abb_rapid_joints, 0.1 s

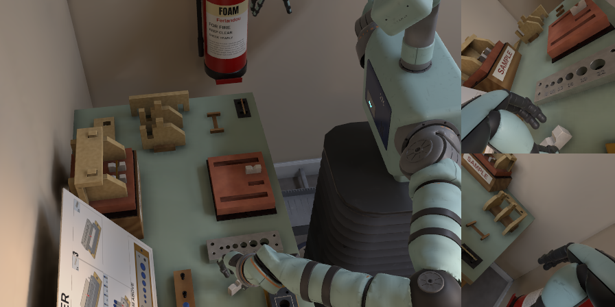R joints -49 76 83 135 123 -92 52, 291 -422 1092, 0 0 -100, 100 0 0, 81, tips 13 -10 103, 18 89 104, 3 90 105. L joints 55 89 -63 110 116 -42 -17, 465 303 884, 0 -1 -100, -62 79 0, 33, tips 13 -16 105, 20 -61 105, 5 -62 105. Torso joints 226. Base. Camera 544 898 1931, -7 -68 -73, -100 10 1
T_ROB_R: MoveAbsJ [-48.7,76.1,83.1,135.3,123.3,-92.3,52.1], vmax, fine, tool0;
T_ROB_R: g_MoveTo 80.6;
T_ROB_R: Set_thumb [12.6,-10.3,103.3];
T_ROB_R: Set_index [17.8,89.0,104.3];
T_ROB_R: Set_middle [3.4,89.6,105.3];
T_ROB_L: MoveAbsJ [54.9,89.1,-62.9,110.0,115.8,-41.8,-16.8], vmax, fine, tool0;
T_ROB_L: g_MoveTo 32.6;
T_ROB_L: Set_thumb [12.7,-16.3,104.5];
T_ROB_L: Set_index [19.8,-60.6,105.2];
T_ROB_L: Set_middle [4.9,-62.4,105.1];
Set_torso [226.2];
Set_base [0.0,0.0,0.0];

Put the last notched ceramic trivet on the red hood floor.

T_ROB_L: MoveAbsJ [54.3,88.2,-63.5,109.6,113.1,-40.4,-16.2], vmax, fine, tool0;
T_ROB_L: g_MoveTo 24.8;
T_ROB_L: Set_thumb [12.7,-21.2,104.5];
T_ROB_L: Set_index [19.9,-56.7,105.2];
T_ROB_L: Set_middle [4.9,-57.8,105.1];
